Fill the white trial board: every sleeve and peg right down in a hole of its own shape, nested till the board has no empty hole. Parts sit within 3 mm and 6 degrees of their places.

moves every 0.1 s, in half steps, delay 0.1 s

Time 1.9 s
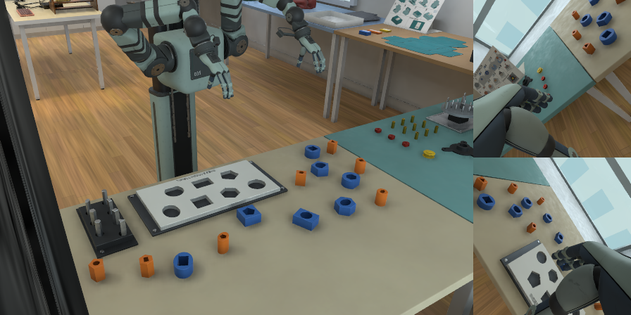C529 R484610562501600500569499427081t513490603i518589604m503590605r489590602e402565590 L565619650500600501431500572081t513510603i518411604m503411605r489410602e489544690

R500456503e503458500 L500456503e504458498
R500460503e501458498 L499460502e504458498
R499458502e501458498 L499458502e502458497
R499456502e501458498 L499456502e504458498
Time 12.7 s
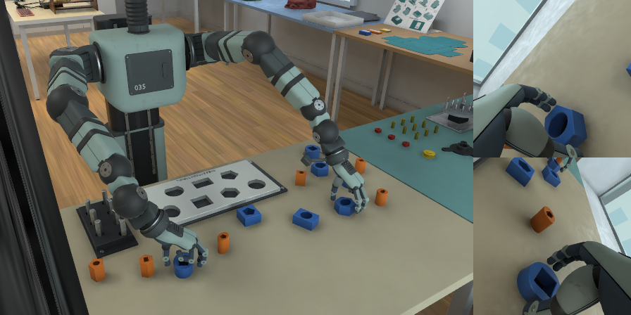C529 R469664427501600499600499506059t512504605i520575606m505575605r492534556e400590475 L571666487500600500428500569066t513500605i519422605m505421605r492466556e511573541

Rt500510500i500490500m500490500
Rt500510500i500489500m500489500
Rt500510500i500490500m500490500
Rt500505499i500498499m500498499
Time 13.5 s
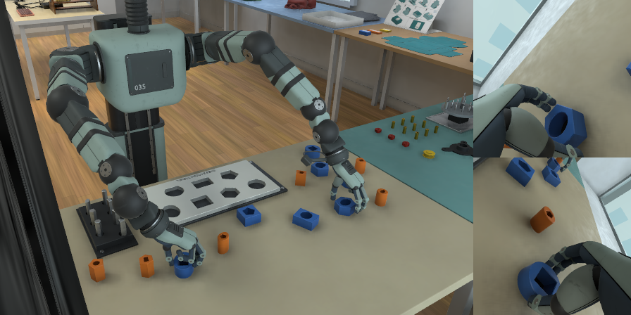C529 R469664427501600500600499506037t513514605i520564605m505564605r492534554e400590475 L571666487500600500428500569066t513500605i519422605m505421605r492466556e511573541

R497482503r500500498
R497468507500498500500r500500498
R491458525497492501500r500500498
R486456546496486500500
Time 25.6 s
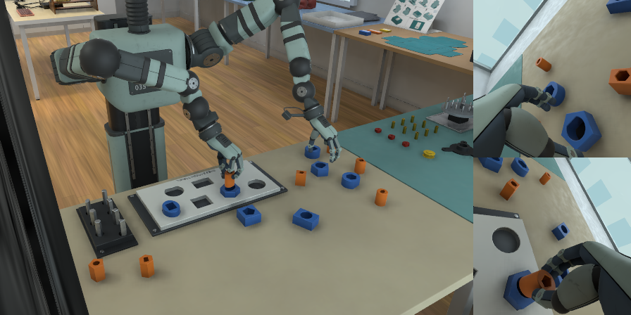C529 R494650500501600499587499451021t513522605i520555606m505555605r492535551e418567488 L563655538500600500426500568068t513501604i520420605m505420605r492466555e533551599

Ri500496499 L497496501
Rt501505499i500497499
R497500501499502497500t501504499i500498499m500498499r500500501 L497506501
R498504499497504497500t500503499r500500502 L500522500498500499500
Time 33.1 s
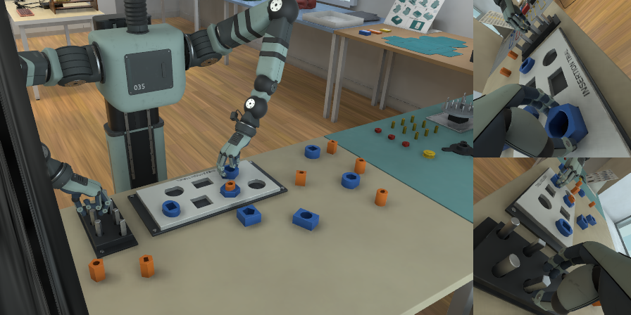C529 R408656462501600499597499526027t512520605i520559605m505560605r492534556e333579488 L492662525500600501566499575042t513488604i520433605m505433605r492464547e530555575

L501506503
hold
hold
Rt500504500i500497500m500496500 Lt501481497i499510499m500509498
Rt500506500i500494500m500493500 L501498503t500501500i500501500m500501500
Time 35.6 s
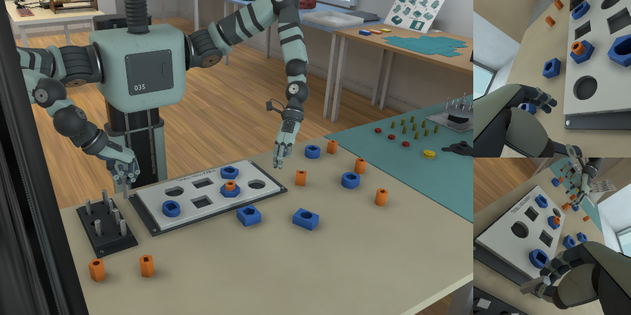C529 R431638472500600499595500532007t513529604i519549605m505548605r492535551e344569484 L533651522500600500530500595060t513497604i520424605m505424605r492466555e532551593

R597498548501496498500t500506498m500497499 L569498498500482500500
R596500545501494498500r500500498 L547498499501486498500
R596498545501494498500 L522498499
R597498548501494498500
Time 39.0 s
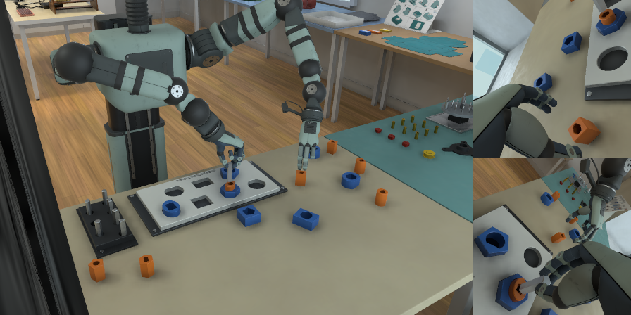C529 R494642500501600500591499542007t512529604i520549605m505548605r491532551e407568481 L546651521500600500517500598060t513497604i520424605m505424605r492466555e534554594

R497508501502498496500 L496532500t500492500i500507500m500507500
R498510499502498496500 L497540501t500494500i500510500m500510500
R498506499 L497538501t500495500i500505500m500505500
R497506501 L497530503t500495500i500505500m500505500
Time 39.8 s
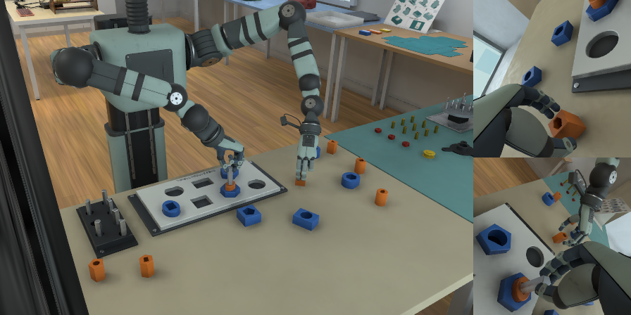C529 R494646500503600501590497543007t512529604i520549605m505548605r491532551e407570480 L546662521500600500517500598038t513486604i520436605m505436605r492466555e537561590

Lt499500500i500499500m500499500r500500501
Lr500500501
hold
R497500501
R497508501
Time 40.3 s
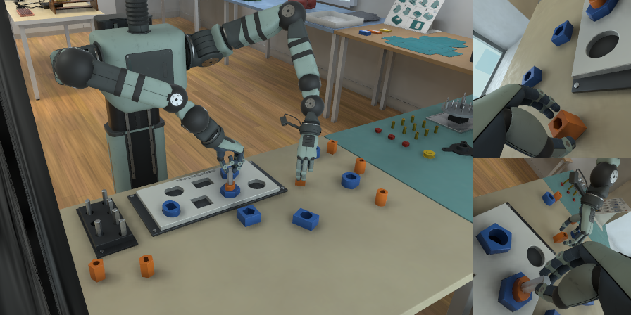C529 R494646500503600501590497543007t512529604i520549605m505548605r491532551e407570480 L546662521500600500518500598037t512486604i520436605m505435605r492466556e537561590

R497518501
R497524501
R497526501
R497526503e506528496
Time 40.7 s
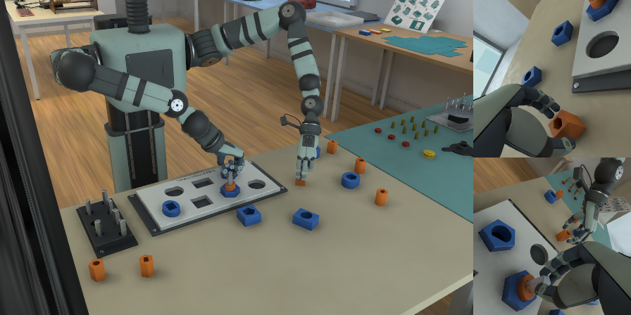C529 R494650500503600501590497543007t512529604i520549605m505548605r491532551e408572480 L546662520500600500518500598037t512486604i520436605m505435605r492466556e537561590

R497522503e503522497
R497516501e504514500
R497510501
R497504501
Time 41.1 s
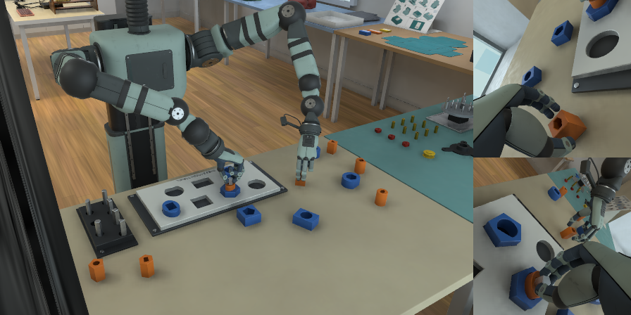C529 R494655500503600501590497543007t512529604i520549605m505548605r491532551e408576480 L546662520500600500518500598037t512486604i520436605m505435605r492466556e537561590

hold
hold
Rt500503499i500499499m500499499 Lt500497500i500503500m500503500
R497496501t499500500i500499500m500499500 Lt500493500i500507500m500507500
Rt500499500i500501500m500501500 Lt500490500i500510500m500510500
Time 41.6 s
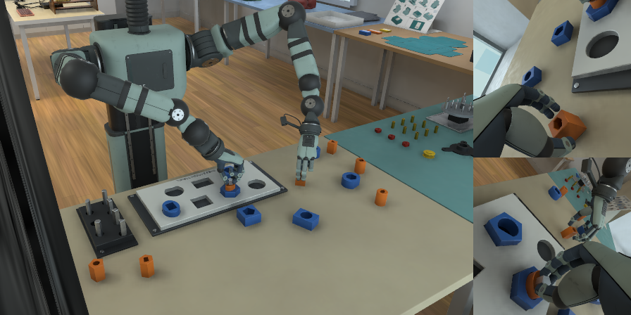C529 R494655500503600501590497543007t512529604i520549605m505548605r491532551e408577480 L546662521500600500518500598036t512485604i520436605m505436605r492466556e537561591

Rt500499500 Lt501496500i500501500m500501500
Rt500499500i500502500m500501500 Lt502485496i499507498m500506497r500500498
Rt500499500m500502500 Lt500500501i500503500m500502500r500500499
R497494501t500496500i500505500m500505500 Lt500503501i500500501
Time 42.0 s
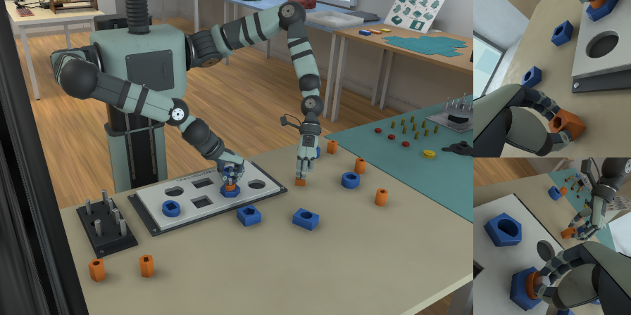C529 R494655500503600501590497543010t512527604i520550605m505549605r491532551e408576480 L546662521500600500518500598020t513476604i520443605m505443604r492466555e537561591

R497488501t500492500i500508500m500510500r500501502 L497494501t501489497i499505499m500505499
R494478499r500501503 L497482501t503474489i499511496m500510496r500500498
R485472493r500501504 L496462500t503473488i499513495m499511494
R462474478i500502500 L488436497500508500500t502476491i499514496m499513495r500500498
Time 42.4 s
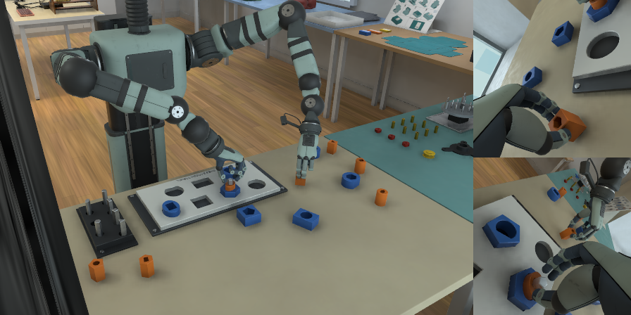C529 R494653500503600501590497543024t512521604i520558605m505557605r491533553e408575480 L546661520500600500518500598017t513474604i519445605m505445605r492466554e537560591

R437482461 L475420491500516500500t501479492i498513496m499512495r500500498
R417490450500502500500 L449424477500520500500t501480492r500500498
R408494441e419498479 L425438466500522500500t501482494i498510497m500509497r500500498
R404498439499502502500e413500483 L411464458500522500500t501485496i499508498m500507498r500500498
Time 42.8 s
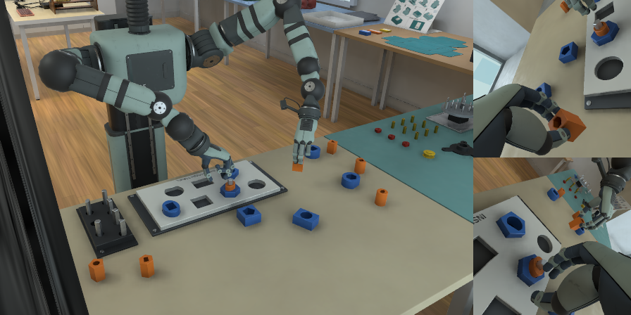C529 R483649493503600500590497543028t512519604i520559605m505559605r491534555e396571477 L541647518500600499526501596016t513474604i520445605m505445605r492466551e532552593

R404500439 L404482455500522500500t501487496i499507498m500506498r500500498
R408500441 L403494457500522500500t501489497r500499498
R408498441 L402496456500522500500t501491497i500505498m500505498r500499498e482496443
R405498442499502502500 L400498455500522500500
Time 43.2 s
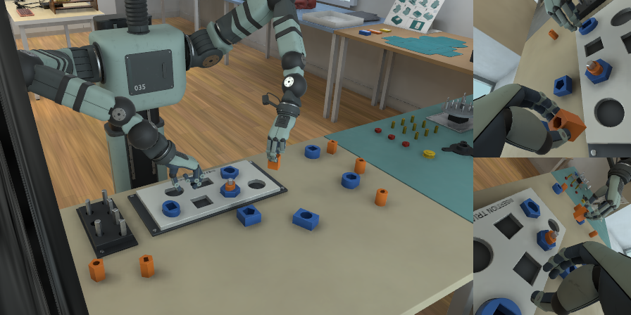C529 R463649480503600500591498542028t512519604i520559605m505559605r491534555e378570474 L522642509500600499542500591017t513475604i519445605m505445605r492466549e527546585

R405498442 L401498453500524500500i500505499r500499499
R406498440 L402498454500524500500t501487496i499506498m500506497
R406498440e440506512 L402498454500522500500t501483495i499508498m500508497
R408498441499502502500e446508513 L404498455500522500500i499509498
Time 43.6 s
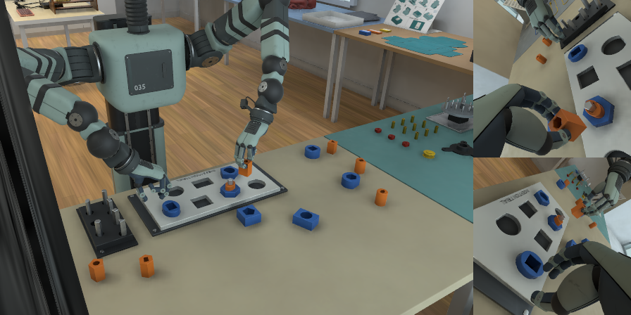C529 R443649468502600500591498541028t512519604i520559605m505559605r491534555e362570476 L501642500500600500557500582017t513475604i520445605m505445605r492464547e522546571

R408498441 L404498455499522502500t502482494m499509497
R415498446 L404498455499522502500m499509497
R423500452 L403498456498522499500t502485495i499508497m499508497
R440500462 L403500457498522499500t501487496i499507498m500507497
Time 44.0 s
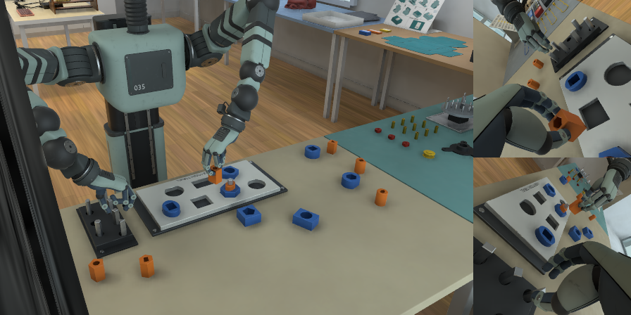C529 R424649455502600499592499540028t512519604i520559605m505559605r491534555e350571480 L480642490500600501569500572017t513475604i520445605m505445605r492464547e513547558

R457498474 L406506455500522500500t501488496i499506498m500506497
R477498488 L415518460499522502500t501488497m500506498
L429530468499520502500
L458538481498514499500t501487496m499506498
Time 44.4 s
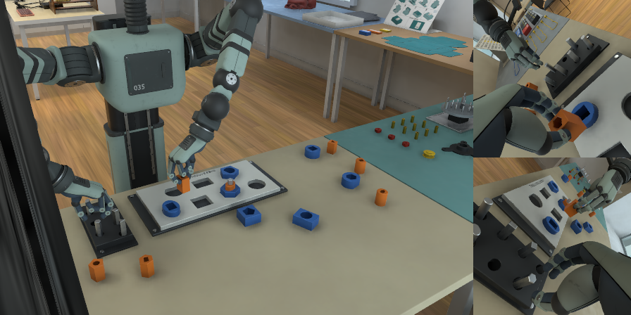C529 R414649449502600499592499540028t512519604i520559605m505559605r491534555e347570481 L460644480500600501580500560017t513475604i520446605m506445605r492464547e502551546

L479536493498510499500
L494522499
Lt501488497
hold
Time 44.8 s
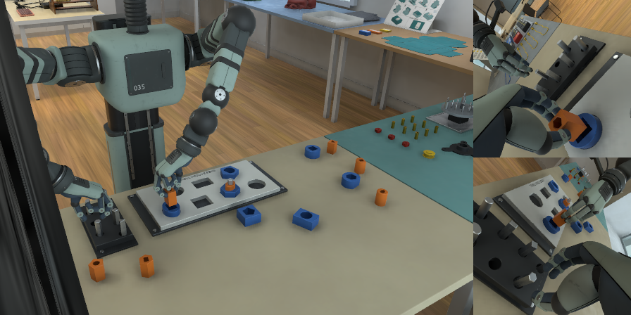C529 R414649449501600499591499540028t512519604i520559605m505559605r491534555e348570481 L453651478500600500584500554017t513475604i520445605m505445605r492464547e498557540

hold
hold
Li499505499m500505498
R504498506 L505498504t501489497
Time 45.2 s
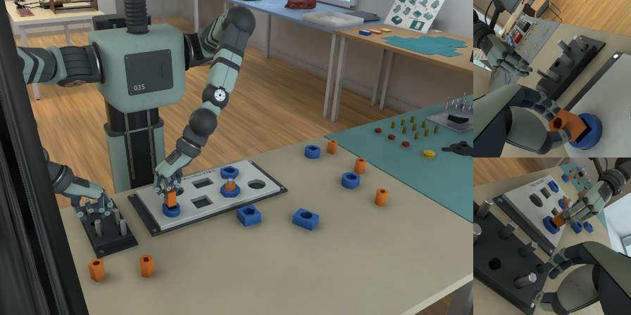C529 R414649449501600499592499540028t512519604i520559605m505559605r491534555e348570481 L453651477500600500584500554017t513475604i520445605m505445605r492464547e498557540

hold
Lt501490497
hold
Lt501491497
R501500503499502502500 L501500503
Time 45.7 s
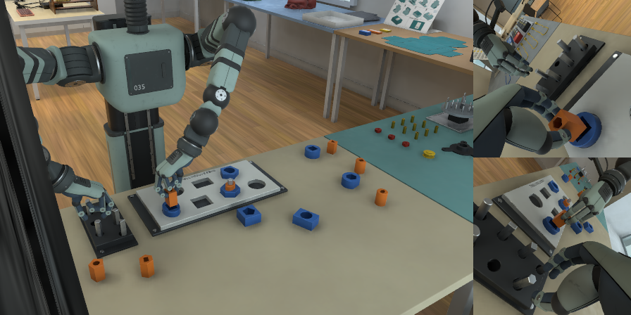C529 R414649449501600499591499540028t512519604i520559605m505559605r491534555e348570481 L454651478500600500584500554018t513475604i519445605m505445605r492464547e498557540

R501508507499510502500 L500504504499504502500
R502518514500518500500 L499508506498506504500t501487496i500506498m500506498
R501524513500518500500 L499508506t501485496i500507498
R500524511500512500500 L500506504i499507498m500507498
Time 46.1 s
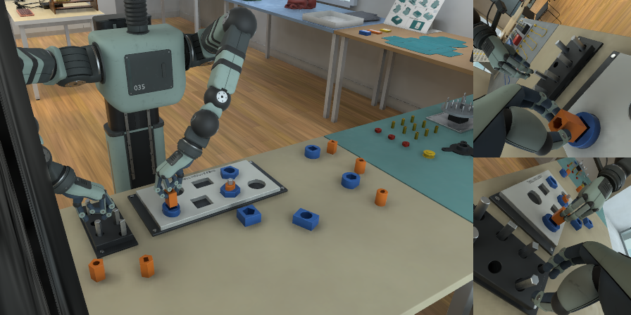C529 R414651450501600499594500534028t512519604i520559605m505559605r491534555e346572482 L454652478499600500586501552017t513476604i520445605m505445605r492464547e499558540

R501520507498506499500 L501506503t501484495m499508497
R502514505 L501508503t501485496m499507497
R501506503 L501510503t501487496
L501514503i500506498
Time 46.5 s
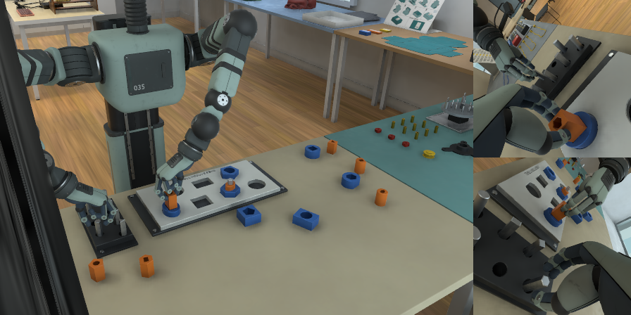C529 R414656451501600499596500528028t512519604i520559605m505559605r491534555e344574482 L454654478498600499586502552017t513475604i519445605m505446605r492464547e499559539

L501516503t501488497m500505498
L501516503
L501516503t501489497i499505499
L501516503
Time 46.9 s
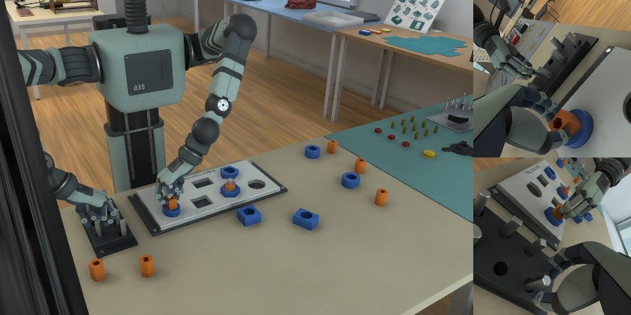C529 R414656451501600499596500529028t512519604i520559605m505559605r491534555e344574482 L454657478498600499586502552017t513476604i520446605m505445605r492464547e499562538

L501512503
L501508503
L500504504
Lt501490497
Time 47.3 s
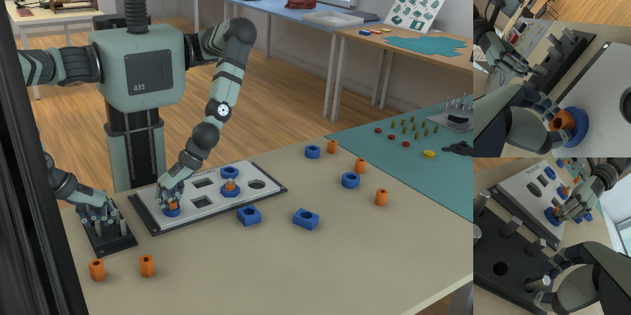C529 R414656451501600499596500529028t512519604i520559605m505559605r491534555e344574482 L454660478498600499586502552018t513476604i520445605m505445605r492464547e499564537

hold
L501500503
Rt501502500i500499500m500498500 Lt501492498i500504499m500504499
Rt501506500i500496500m500495500 Lt500497500i500501500m500501500
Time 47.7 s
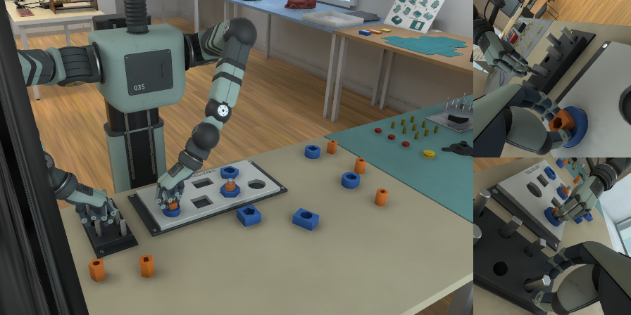C529 R414656451501600499596500529028t512519604i520559605m505559605r491534555e344574482 L454660478498600499586502552018t513476604i520445605m505445605r492464547e499564537

Rt500509500i500492500m500492500 L501498503t500501500i500499500m500499500
Rt500505500i500491500m500495500
Rt500504500i500496500m500495500 Lt500501500i500499500
Rt500500499i500501500m500499500 L501498503500500500500t500501500i500499500m500499500
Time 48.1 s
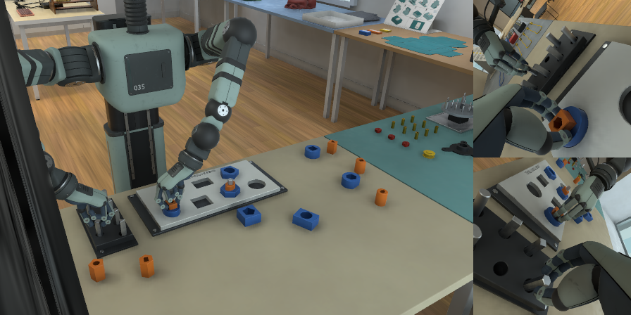C529 R414656451501600499596500529014t513526604i520552605m505553605r491534555e344574482 L454660478498600500586502552020t513477604i520444605m505444605r492464547e499564537

Rt500505499i500499500m500497499r501500499 Lt500503500i500497500m500497500
Rt500501500i500499500m500499500r501500500 L501494503t500508500i500494500m500493500r500501502
Rt500499500i500500499 L501486503t500510500i500491500m500490500r500501504
Rt500503499i500499499m500498499 L500472504500498500500t500509500i500492500r500502505e507488508
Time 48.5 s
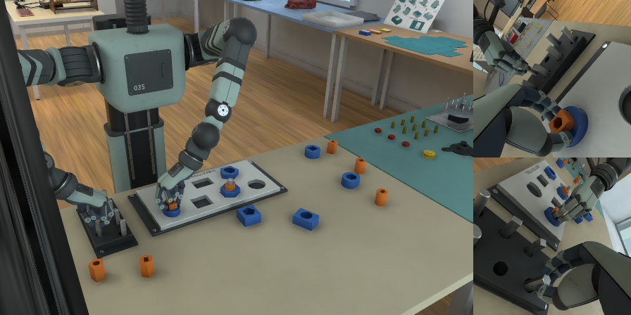C529 R414656451501600499596500529010t513528604i520551605m505550605r492534555e344574482 L454660478498600500586502552027t513480605i520441606m505441605r492465548e498563537

Rt501505498i500498499m500497498r500500497 L504460506500494500500t500505500r500501505
Rm500497499 L526454516500480500500r500500504
R501494503t500503500m500499500 L553458528500464500500
R501480503t500502500i499498500m500499500r500500498e502498501 L580470541499452502500
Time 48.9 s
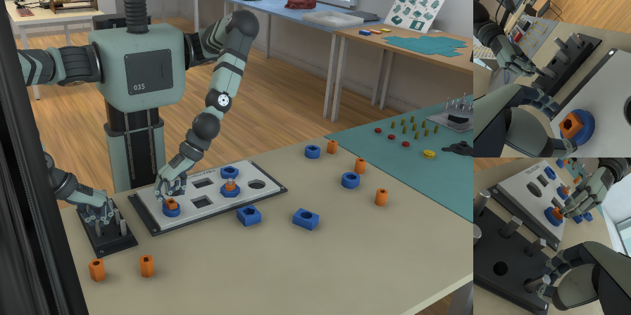C529 R414656451501600499596499529008t513529603i520551604m505549604r492534553e344574482 L456653479499600500582501557043t512488605i520433606m505433605r492466554e501558541

R502464505r500500498e498494504 L597484548499446502500r500500501
R511444509500504500500t500504499i499497500m500498499e492486507 L602494550500444500500
R523428517500510500500r500501498 L603498549500444500500
R545436531500514500500t500505499m500497499 L602500550500442500500
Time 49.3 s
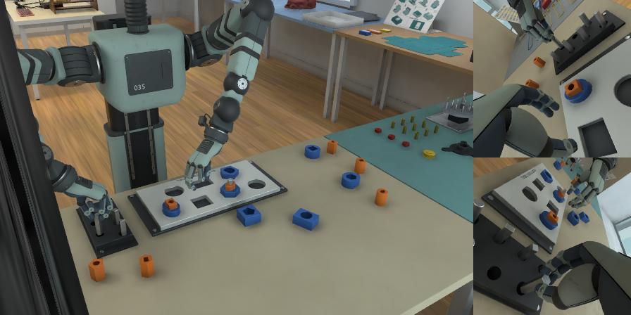C529 R415649452501600499596499528009t513529604i519551605m505549605r492534551e343572483 L475649487498600499556502583043t512489605i520433606m505433605r492466555e512550553

R569452546500514500500i500496499 L604500551502442501500
R584474557500514500500r499501499 L602500550502444501500
R589488560500516500500t500506499 L603500549500444500500
R589498560500516500500t500506498 L603500549501442498500
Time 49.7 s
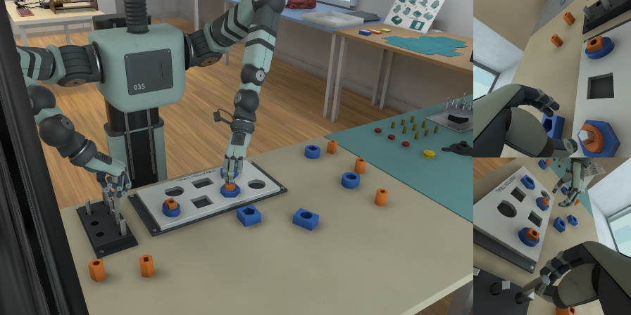C529 R428639460501600499598499518008t513529604i520550605m505548605r492535549e345568483 L497649497498600499517501599043t512489605i520433606m505433605r492466555e520547566

R587500559500514500500e564490479 L603500549501442498500
R580502556501514498500 L602500550500442500500
R570508549501512498500 L602500550502444501500e518502539
R553514537500510500500 L602500550503444499500
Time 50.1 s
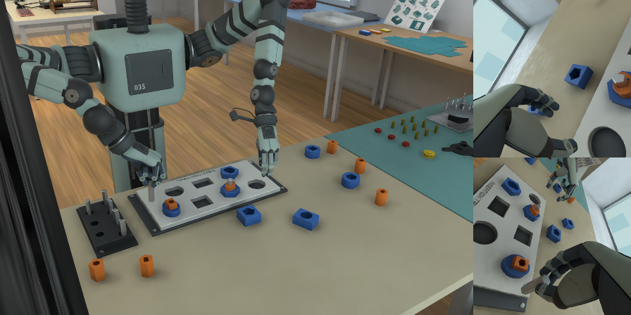C529 R446639471501600499600499507007t513529604i520550605m505548605r491535548e358565479 L519649507499600498475502597043t512489605i520433606m505433605r492466555e524546576

R535518525498508499500 L601500548501444498500
R516512514 L601498548501442498500
R502504505i499495499m500498500 L601498548500442500500
L601498548500442500500
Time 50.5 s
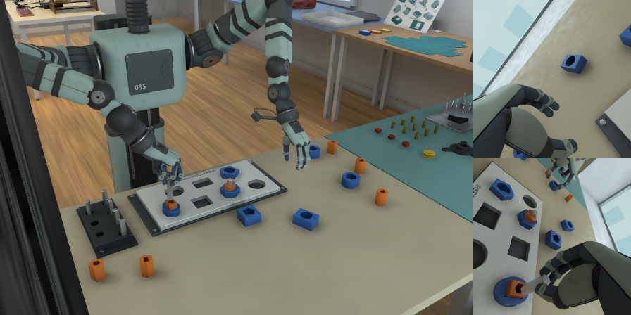C529 R455642477501600498600499501007t513529604i520550605m505548605r491535548e367565477 L541649517500600499438501579043t512489605i520433606m505433605r492466555e526546582

L600498550501444498500
L602500550503444499500e511516496
L603500549502442501500e514522493
L601500548500442500500
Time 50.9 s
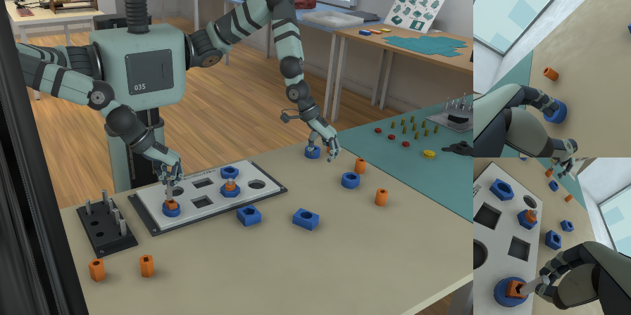C529 R455642477501600498600499501007t512529604i520550606m505548605r491535548e367565477 L563649526500600499412501547043t512489605i520433606m505433605r492466555e528548583

L600498550501442498500
L595500547501446498500
Rt501505499i499496498 L585502540501452498500
L565506531500462500500
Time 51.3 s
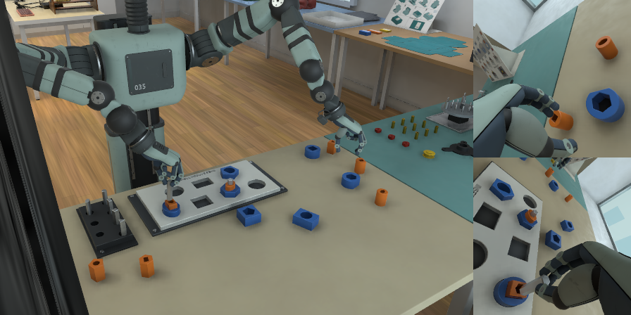C529 R455643477501600498600499501007t512529604i520550606m505548605r491535548e367565477 L584649536500600499400500507043t512489605i520433606m505433605r492466555e531553580

Rr500500501 L545508522500472500500
L523506512501486498500
Rt501506498 L505500504501496498500
hold
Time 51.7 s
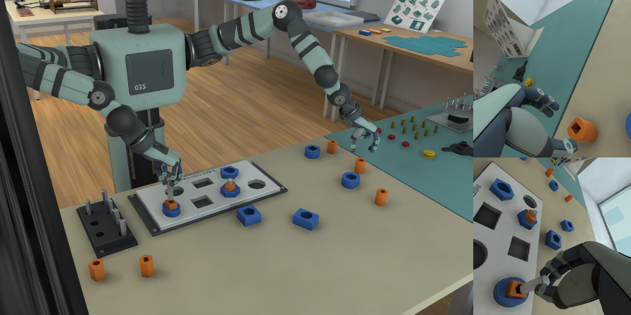C529 R455643477501600498600499501007t513529604i520549605m505548605r491535549e367565477 L595651540500600499401500486043t512489605i520433606m505433605r492466555e533559576

Rr500500499
hold
L499498502
L497498501
R496500500
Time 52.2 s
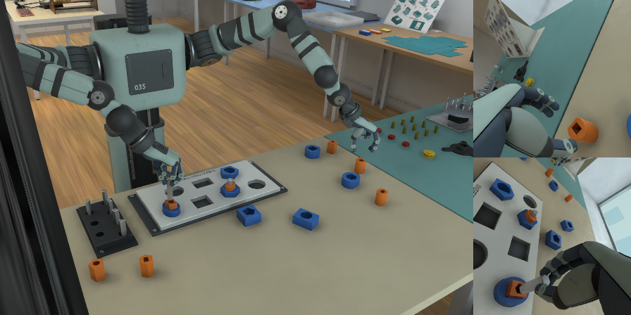C529 R455642477501600498600499501007t513529604i520550605m505548605r491535548e367565477 L595651540501600500401500486043t512489605i520433606m505433605r492466555e533559576

hold
L497498501
hold
hold
Rr500499501
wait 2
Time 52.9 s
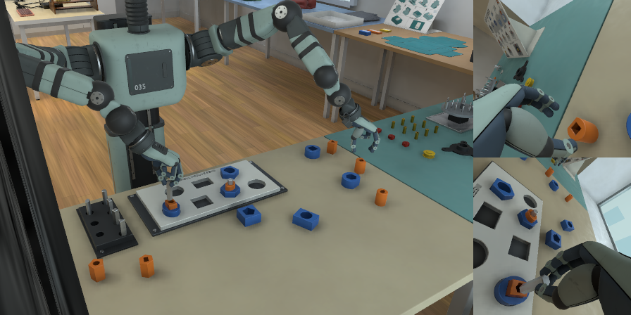C529 R455643477501600498600499501007t513529604i520550605m505548605r491535549e366565477 L595651540500600500401500486043t512489605i520433606m505433605r492466555e533559576

Rr500499501
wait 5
R498500499503492499500 L497514501500494500500
R500500500505484498500 L497530501500490500500
R500502500506480496500 L498540499501490498500
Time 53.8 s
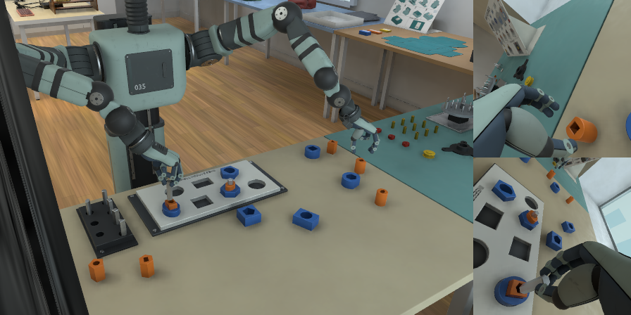C529 R455643477501600500600499505007t513529604i520550605m505548605r491534550e366565477 L595653540500600500401500484043t512489605i520433606m505433605r492466555e533560575

R498502499504482495500 L498538499501494498500
R498502499503490497500 L497530501
R497502501 L497518501
R498504504 L497508501
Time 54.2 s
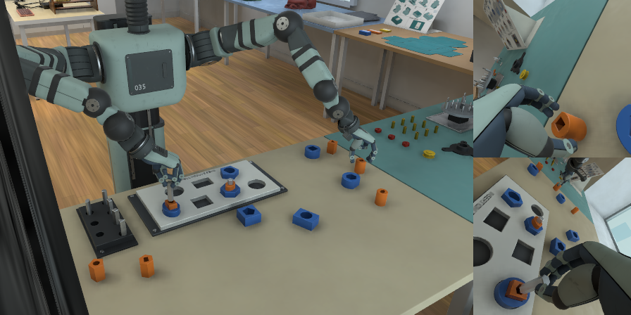C529 R455643476503600503599496515007t513529604i520550605m505548605r491534550e366567476 L595661540501600500402501480043t512489605i520433606m505433605r492466555e534565572

R497506503
R497508501
R498508499
R499506502
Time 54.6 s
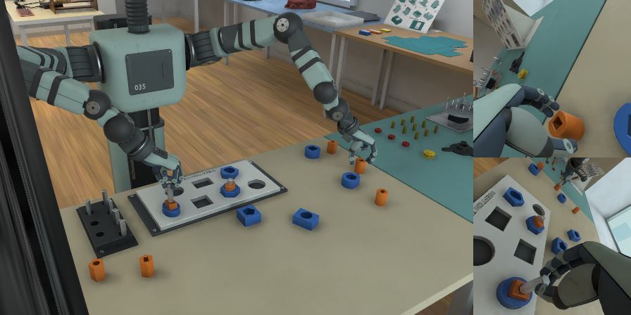C529 R455645476503600503599496515007t513529604i520550605m505548605r491534550e366568476 L595662540501600500402501480043t512489605i520433606m505433605r492466555e534566571

R499506502
hold
hold
hold
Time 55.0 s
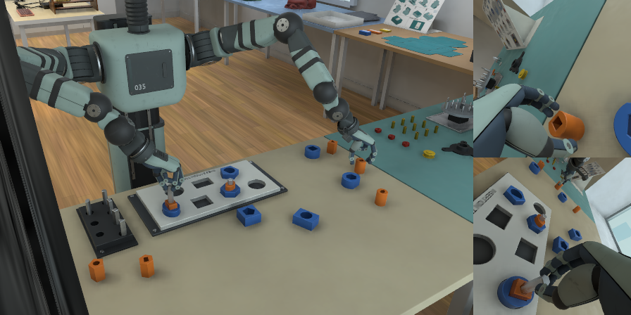C529 R455646476503600503599496515007t513529604i520550605m505548605r491534550e367568476 L595662540501600500402501480043t512489605i520433606m505433605r492466555e534566571

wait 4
R497510501
R497520501
R497526503
R497524501
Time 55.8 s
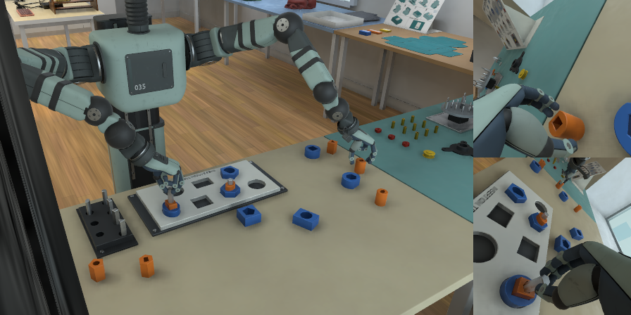C529 R455649476503600503599496515007t513529604i520550605m505548605r491534550e367570475 L595662540501600500402501480043t512489605i520433606m505433605r492466555e534566571

R497524501
R499524502
R498518504
R497512501
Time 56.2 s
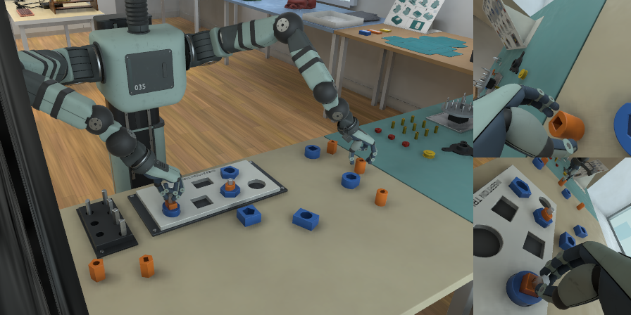C529 R455654476503600503599496515007t513529604i520550605m505548605r491534550e368572474 L595662540501600500402501480043t512489605i520433606m505433605r492466555e534566571

R497504501
hold
hold
hold
Rt500503499i500498499m500499499 Lt500496500i500504500m500503500
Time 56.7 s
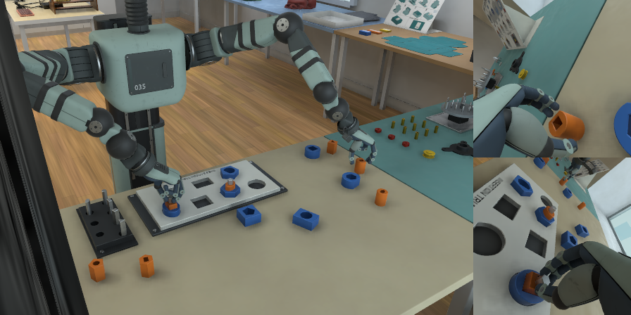C529 R455655477503600503599496515007t513529604i520550605m505548605r491534550e369573474 L595662540501600500402501480043t512489605i520433606m505433605r492466555e534566571

R499498502t499500500i500499500m500499500 Lt500493500i500507500m500507500
Rt500499500i500501500m500501500 Lt500490500i500505500m500510500
Lt500496500i500506500m500505500
R497498501t500499500i500501500m500502500 Lt500496500i500505500m500504500
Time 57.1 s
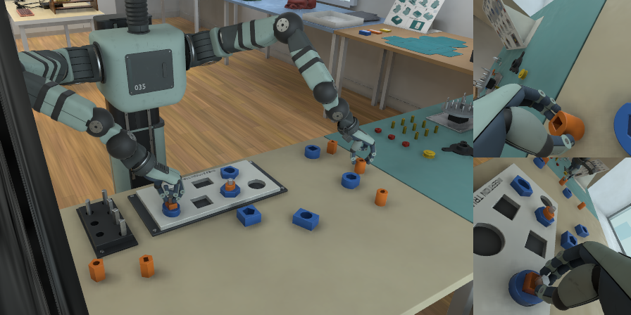C529 R455655477503600503599496515009t512527604i520550605m505548605r491534550e369573474 L595662540501600500402501480029t513481605i520439606m505441605r492466555e534566571

R497496501i500502500m500502500 Lt500494499i500504499m500503499
R497492501t500495500i500505500m500505500 Lt502481495i499509498m500509497r500500498
R497488501500498500500t500493500i500507500m500509500r500500503 L497494501t503472489i498513495m499514494
R496480500500496500500t500495500r500500504e493498501 L497480503t502477492i499511497m499512496r500500497
